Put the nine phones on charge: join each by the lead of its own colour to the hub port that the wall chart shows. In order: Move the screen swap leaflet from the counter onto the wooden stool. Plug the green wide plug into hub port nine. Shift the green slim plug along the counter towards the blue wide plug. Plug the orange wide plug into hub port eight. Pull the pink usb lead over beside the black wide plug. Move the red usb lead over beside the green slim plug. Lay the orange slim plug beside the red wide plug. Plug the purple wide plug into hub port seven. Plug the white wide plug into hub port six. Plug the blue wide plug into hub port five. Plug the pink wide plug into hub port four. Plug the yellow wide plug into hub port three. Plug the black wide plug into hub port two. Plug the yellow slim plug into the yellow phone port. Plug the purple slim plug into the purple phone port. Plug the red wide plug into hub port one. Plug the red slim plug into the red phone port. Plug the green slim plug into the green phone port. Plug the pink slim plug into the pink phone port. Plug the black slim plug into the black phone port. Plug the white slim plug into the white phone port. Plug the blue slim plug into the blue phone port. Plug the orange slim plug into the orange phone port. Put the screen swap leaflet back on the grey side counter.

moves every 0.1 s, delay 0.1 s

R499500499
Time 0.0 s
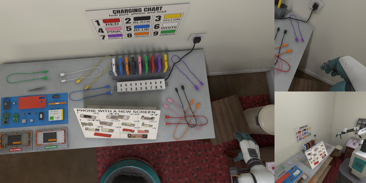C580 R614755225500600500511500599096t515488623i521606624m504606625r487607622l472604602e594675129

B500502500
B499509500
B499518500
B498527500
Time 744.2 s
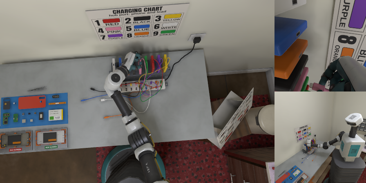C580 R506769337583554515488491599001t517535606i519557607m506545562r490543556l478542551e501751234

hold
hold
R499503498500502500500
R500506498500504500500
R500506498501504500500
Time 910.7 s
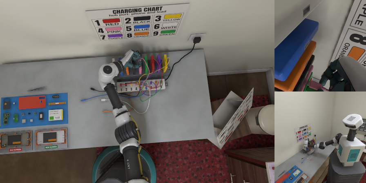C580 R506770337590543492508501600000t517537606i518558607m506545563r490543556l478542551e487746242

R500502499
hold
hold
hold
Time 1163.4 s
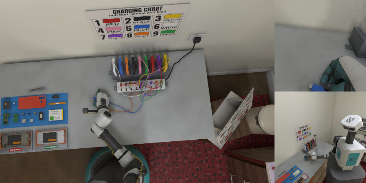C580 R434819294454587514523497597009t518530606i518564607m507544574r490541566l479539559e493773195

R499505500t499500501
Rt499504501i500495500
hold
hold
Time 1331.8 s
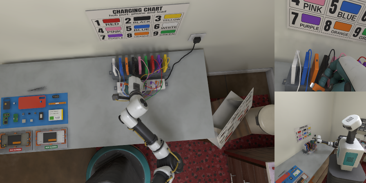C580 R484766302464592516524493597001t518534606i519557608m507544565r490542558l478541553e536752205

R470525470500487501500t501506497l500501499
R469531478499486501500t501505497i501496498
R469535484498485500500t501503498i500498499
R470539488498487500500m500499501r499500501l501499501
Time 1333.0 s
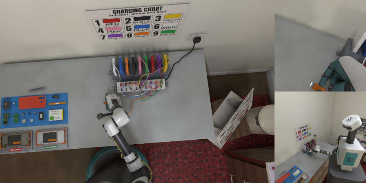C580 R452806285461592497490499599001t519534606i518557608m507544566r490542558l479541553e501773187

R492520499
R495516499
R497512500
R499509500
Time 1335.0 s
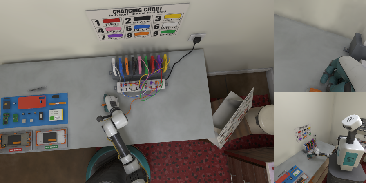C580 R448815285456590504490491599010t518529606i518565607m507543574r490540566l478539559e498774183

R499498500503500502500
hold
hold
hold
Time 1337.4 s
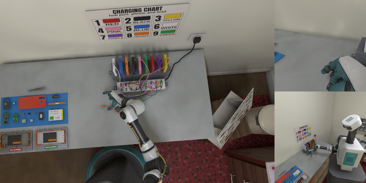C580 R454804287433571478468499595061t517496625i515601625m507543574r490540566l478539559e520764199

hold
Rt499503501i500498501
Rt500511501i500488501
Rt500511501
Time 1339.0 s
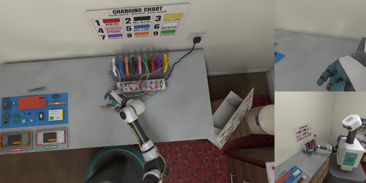C580 R454804287433571478468499595016t515523624i515565625m507543574r490540566l479539559e520764199

Rt500504500m500500501r500500501l500500501
Ri500497499r500501500
R499504499499500500500t499500500i500501500
R499510499t500501500
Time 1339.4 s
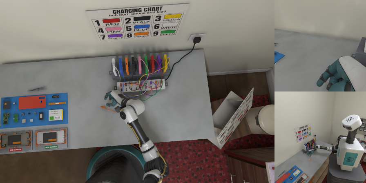C580 R454804287433571478468499595010t515528624i515564625m506543574r490540566l479539560e520764199

R499513500
R499512500500500501500
R499509500
hold
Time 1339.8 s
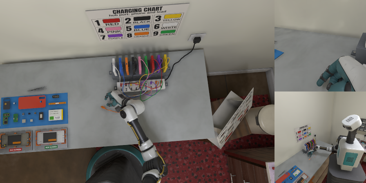C580 R453809287433571477468500595010t515529624i516565625m506543574r490541566l479539560e518765199

hold
hold
hold
hold
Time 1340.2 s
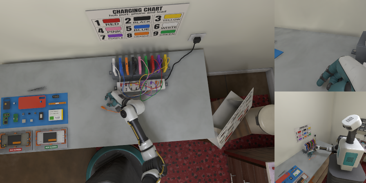C580 R453810287433570477468500595010t515529624i516565625m506543574r490541566l479539560e518765199

hold
hold
hold
hold
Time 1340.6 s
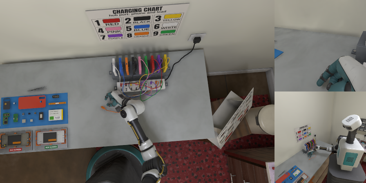C580 R453810287433570477468500595010t515529624i516565625m506543574r490541566l479539560e518765199

hold
hold
hold
hold
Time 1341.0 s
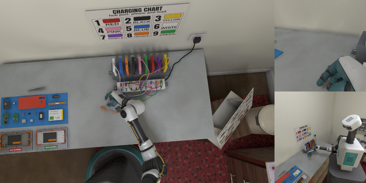C580 R453810287433570477468500595010t515529624i516565625m506543574r490541566l479539560e518765199

hold
hold
hold
hold
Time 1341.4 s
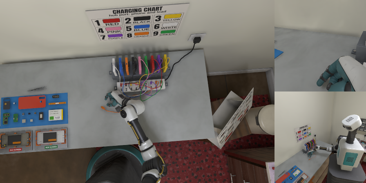C580 R453810287433570477468500595010t515529624i516565625m506543574r490541566l479539560e518765199

hold
hold
hold
hold
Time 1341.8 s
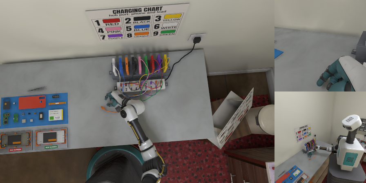C580 R453810287433570477468500595010t515529624i516565625m506543574r490541566l479539560e518765199

hold
hold
hold
hold
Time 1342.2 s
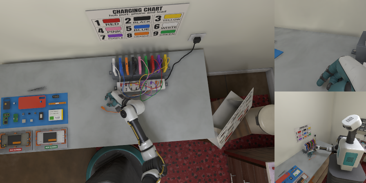C580 R453810287433570477468500595010t515529624i516565625m506543574r490541566l479539560e518765199

hold
hold
hold
hold
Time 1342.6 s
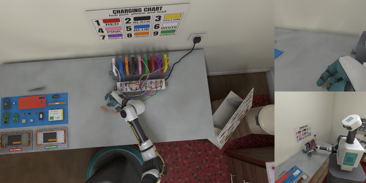C580 R453810287433570477468500595010t515529624i516565625m506543574r490541566l479539560e518765199

hold
hold
hold
hold
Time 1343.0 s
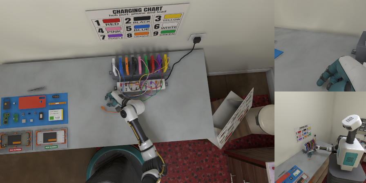C580 R453810287433570477468500595010t515529624i516565625m506543574r490541566l479539560e518765199

hold
R499499499
R499490499
R500480500
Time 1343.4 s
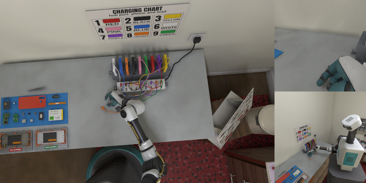C580 R453809287433570477468500595010t515529624i516565625m506543574r490541566l479539560e518765199

R500473500
R499470499500500499500
R495468495499502495500
R495467492498505490500
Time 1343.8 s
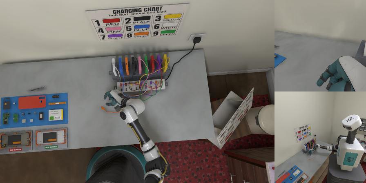C580 R453799287433571477468500595010t515529624i516565625m506543574r490541566l479539560e522763200

R506471491496511485500
R521477493493517481500
R532486495492522479500
R537493496492523479500
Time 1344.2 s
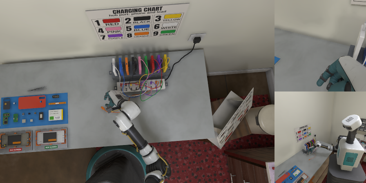C580 R457787284445582482484511598010t515529624i516565625m506543574r490541566l479539560e522764198

R535498496493521481500
R530499496494518484500
R522500497495514489500
R515500498496509492500
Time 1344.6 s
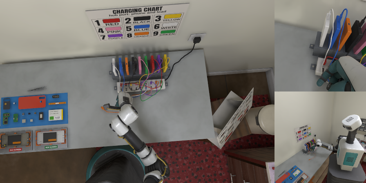C580 R472785283464592487519520596010t515529624i516565625m506543574r490541566l479539560e520765198

R508501499498504495500
hold
hold
R499501499500500500500
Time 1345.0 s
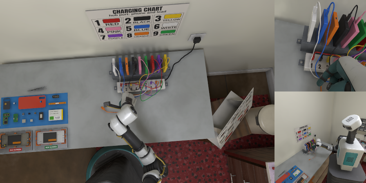C580 R477784283469594487529522593010t515529624i516565625m506543574r490541566l479539560e519765198

hold
B500501501
B500507511
B501517528
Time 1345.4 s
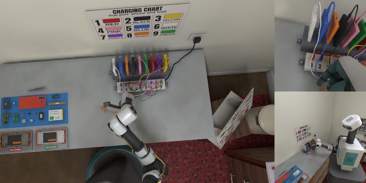C580 R476785282469594487528522593010t515529624i516565625m506543574r490541566l479539560e519765198

B501527544
B500532552
B500531549
B501523537
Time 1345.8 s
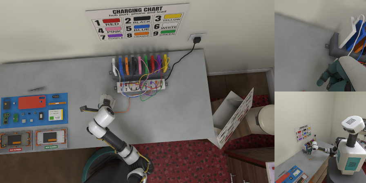C580 R444785278472595483516522596010t515529624i516565625m506543574r490541566l479539560e503765201

R512502502 B500511518
hold
hold
hold
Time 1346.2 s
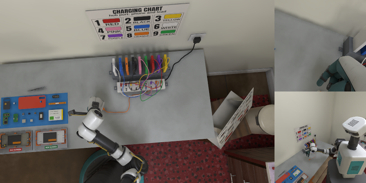C580 R437785276472594482511522597010t515529624i516565625m506543574r490541566l479539560e498763202

hold
hold
hold
hold
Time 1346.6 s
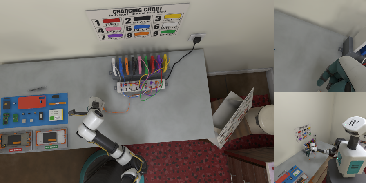C580 R436785276473594482511522597010t515529624i516565625m506543574r490541566l479539560e496764201

hold
R507504500501505498500
R511507500503511496500
R516512499504518493500
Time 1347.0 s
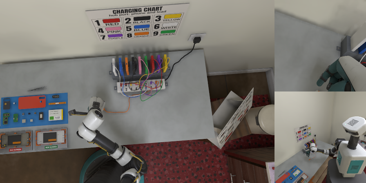C580 R437785276473595484516521597010t515529624i516565625m506543574r490541566l479539560e496764201

R521515499506523491500
R523517499507526489500
R523518499507527489500
R516520499505522491500
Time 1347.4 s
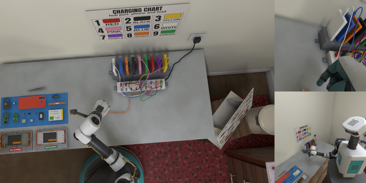C580 R445791276484599500549508587010t515529624i516565625m506543574r490541566l479539560e487770193

R509523499504514494500
R504523501502507496500
R502521501
R501513501
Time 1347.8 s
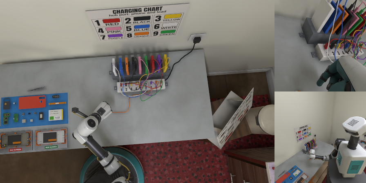C580 R449800276492600506564500576010t515529624i516565625m506543574r490541566l479539560e479772187

R501506500
hold
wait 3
R503501501
R504501501
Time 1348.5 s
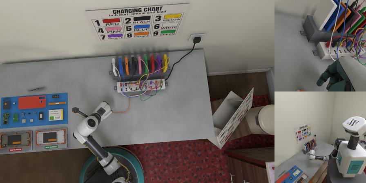C580 R448802277492600506564500577010t515529624i516565625m506543574r490541566l479539560e479773187

hold
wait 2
Rt500499500i499502500
Rt500491502i499511502
Rt500477502i499523502
